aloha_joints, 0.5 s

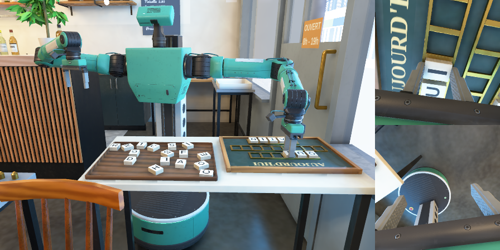R joints 108 70 -84 133 -69 102 -104, 387 -299 255, 0 0 -100, -18 -98 0, 110. L joints 98 92 -110 91 89 -78 -78, 440 676 34, 1 0 -100, -98 -22 -1, 43. Torso joints 565. Base. Camera 1423 530 429, -92 -25 -30, -26 97 -1
[1.713, 1.612, -1.914, 1.596, 1.558, -1.360, -1.362, 0.39, 1.893, 1.221, -1.465, 2.315, -1.207, 1.788, -1.816, 1.00, 0.565, 0.000, 0.000, 0.000]

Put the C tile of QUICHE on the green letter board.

[1.718, 1.615, -1.901, 1.598, 1.557, -1.379, -1.363, 0.53, 1.893, 1.222, -1.464, 2.315, -1.207, 1.788, -1.816, 1.00, 0.565, 0.000, 0.000, 0.000]
